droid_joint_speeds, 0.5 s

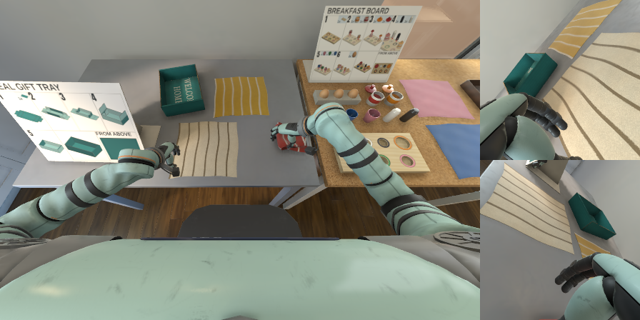R joints 21 39 -24 116 78 -89 14, 414 -156 889, -1 -3 -100, 58 82 -2, 52, tips 13 8 104, 18 73 106, 4 71 105. L joints 10 58 -36 137 42 -91 89, 350 236 875, 1 0 -100, -100 0 -1, 36, tips 13 -15 104, 18 -63 105, 3 -64 105. Torso joints 296. Base. Head 0 60. Camera 94 0 1403, 43 0 -90, 0 -100 0

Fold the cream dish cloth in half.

[-0.14, -0.42, -0.26, 0.28, -0.85, -0.29, 0.97, 0.47, 0.000, 0.014, 0.001, 0.000, -0.007, 0.000, 0.000, -0.013, 0.000, -0.08, 0.05, 0.00, -0.02, -0.09, 0.13, -0.04, 0.56, 0.000, 0.000, 0.000, 0.000, 0.000, 0.000, 0.000, 0.000, 0.000, 0.001, 0.000, 0.000, 0.000, 0.00, 0.00]
